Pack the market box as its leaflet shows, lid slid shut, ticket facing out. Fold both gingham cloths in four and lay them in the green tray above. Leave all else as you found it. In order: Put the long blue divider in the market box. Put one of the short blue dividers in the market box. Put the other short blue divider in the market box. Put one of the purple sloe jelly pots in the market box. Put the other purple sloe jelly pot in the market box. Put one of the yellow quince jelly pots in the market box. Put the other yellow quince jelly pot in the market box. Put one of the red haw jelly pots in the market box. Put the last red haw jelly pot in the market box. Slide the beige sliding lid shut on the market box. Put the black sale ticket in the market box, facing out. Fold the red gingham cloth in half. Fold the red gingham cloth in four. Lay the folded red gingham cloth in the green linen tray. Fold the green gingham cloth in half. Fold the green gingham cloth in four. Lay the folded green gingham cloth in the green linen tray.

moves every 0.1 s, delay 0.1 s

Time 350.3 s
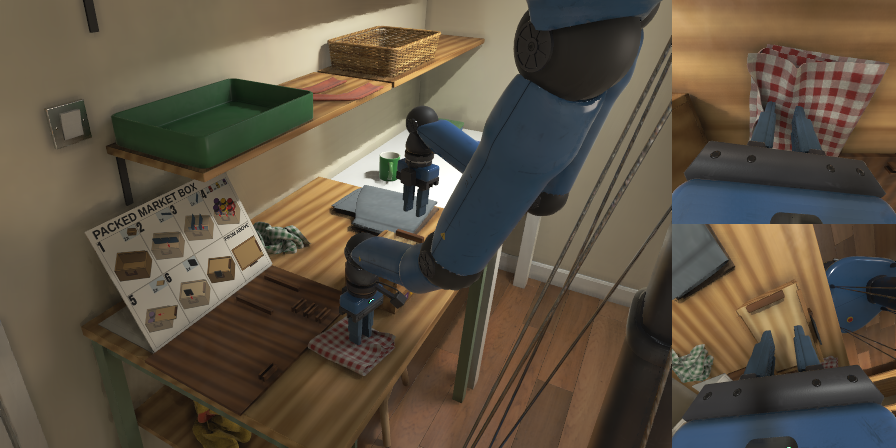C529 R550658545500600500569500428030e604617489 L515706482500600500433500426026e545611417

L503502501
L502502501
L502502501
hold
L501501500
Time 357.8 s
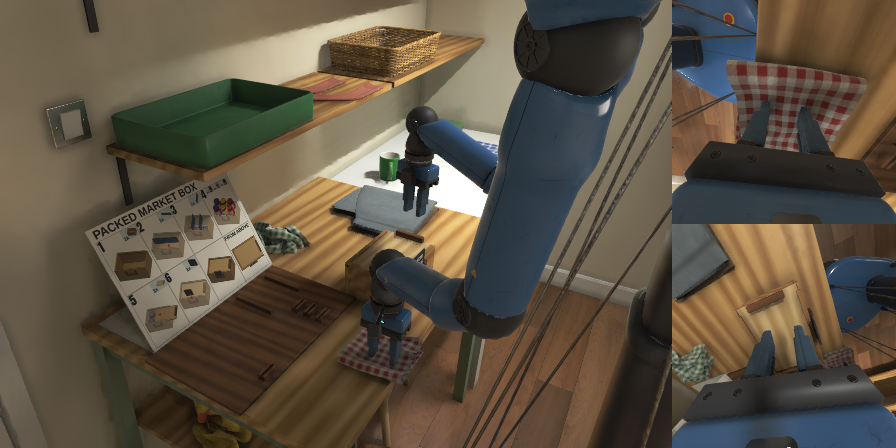C529 R550658545500600500569500428030e604617489 L527706466500600500414500551040e555617397

L502502498500500499500
hold
hold
L502502498
L503502497
L503502497
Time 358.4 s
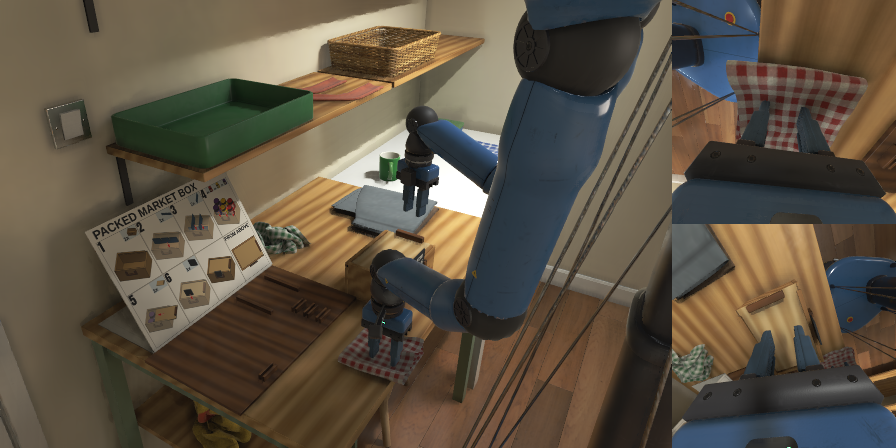C529 R550658545500600500569500428030e604617489 L528706465500600500414500551040e555617397

L504502496
L505502496
L505502496
hold
L503502497
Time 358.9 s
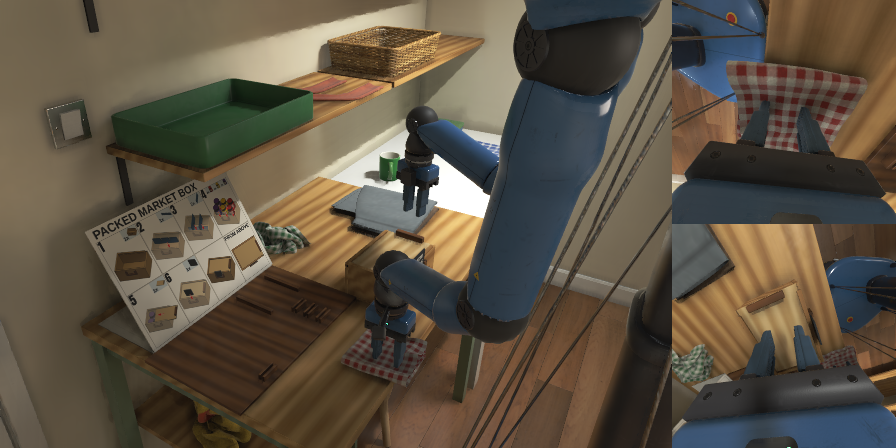C529 R550658545500600500569500428030e604617489 L529706464500600500414500551040e556617395

hold
hold
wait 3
L501500498
L501498498
L500495499
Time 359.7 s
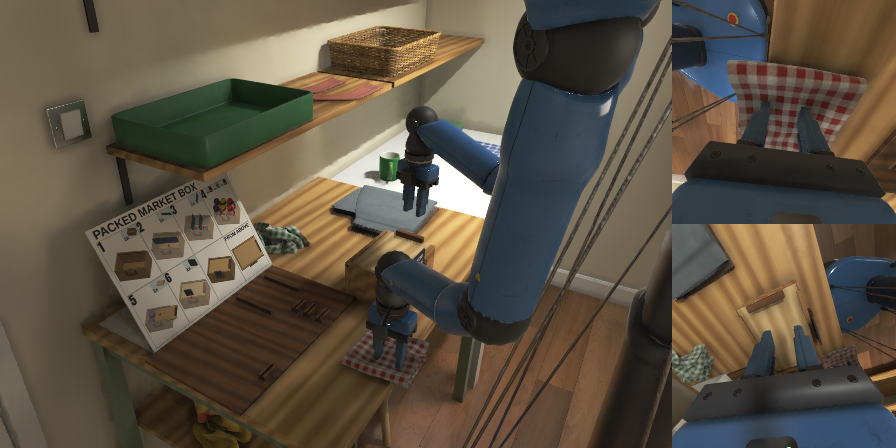C529 R550658545500600500569500428030e604617489 L530706464500600500414500551040e556617395

L500492500
L502489499
L503488498
L504486496
L505485496
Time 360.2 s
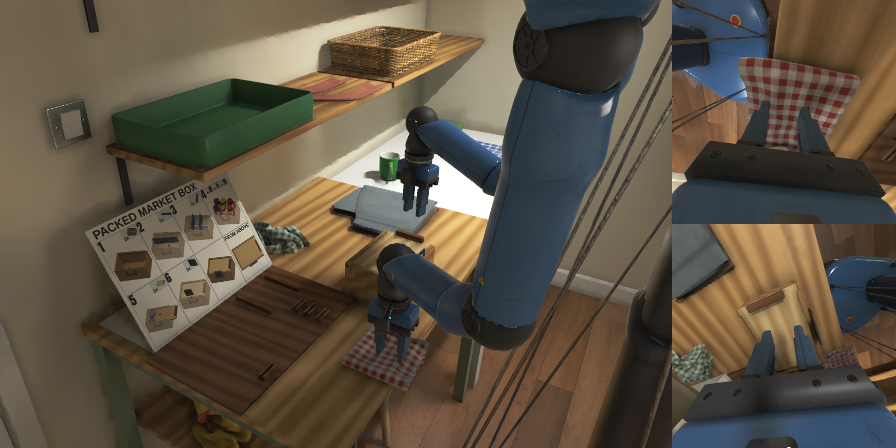C529 R550658545500600500569500428030e604617489 L531701463500600500414500551040e557617392

L504488496
L503491497
hold
hold
hold
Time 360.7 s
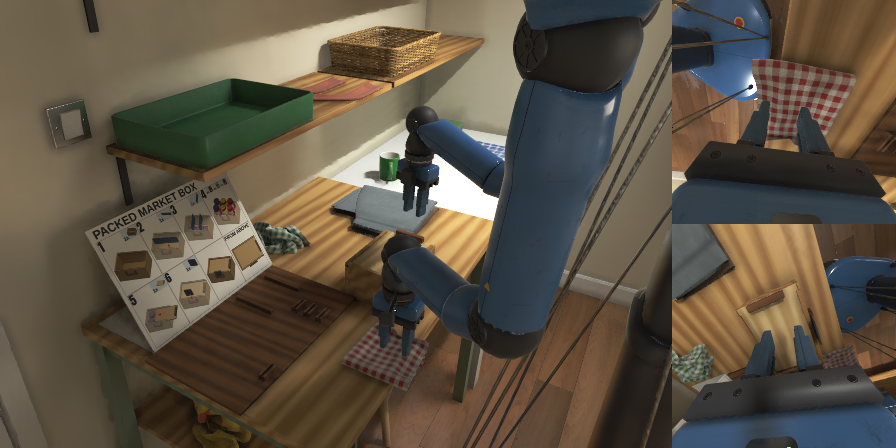C529 R550658545500600500569500428030e604617489 L532696462500600500414500551040e559618389

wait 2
L499500499
L498500498 B499498500
L497499498 B498497500
L497499497 B498496500
L497500496 B499495500
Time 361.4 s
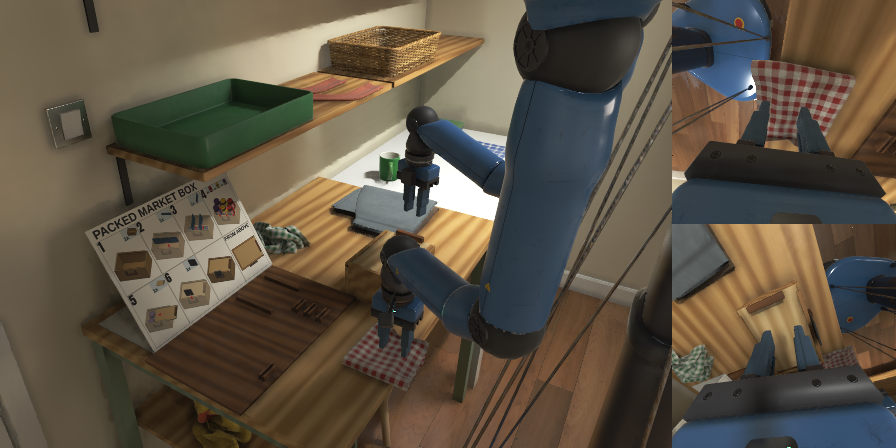C529 R550658545500600500569500428030e604617489 L532696461501600500414500551040e559618389

L496500496 B498493500
L494500496 B497492500
L493500495 B497492500
L493499494 B497491500
L492499493 B497490499
